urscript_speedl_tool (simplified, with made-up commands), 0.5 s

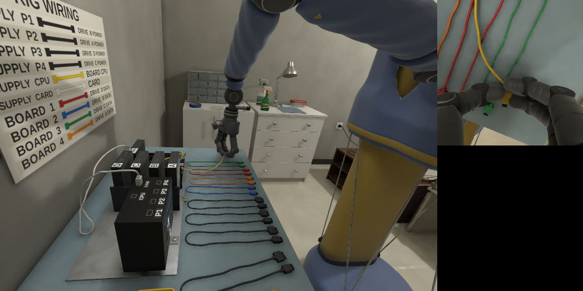R 57 396 789, -5 100 -3, -48 0 88, 0, tips 0 -18 159, 15 -1 159, -15 8 162. Base. Camera 1231, 3 41 91, 100 -7 0

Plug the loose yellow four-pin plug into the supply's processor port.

speedl(in_tool([0.033, -0.012, -0.111, -0.71, -0.09, 0.07]), a=5)
rq_move(255)
set_thumb([0.000, 0.000, 0.000])
set_index([0.000, 0.000, 0.000])
set_middle([0.000, 0.000, 0.000])
set_base([0.000, 0.000, 0.000])
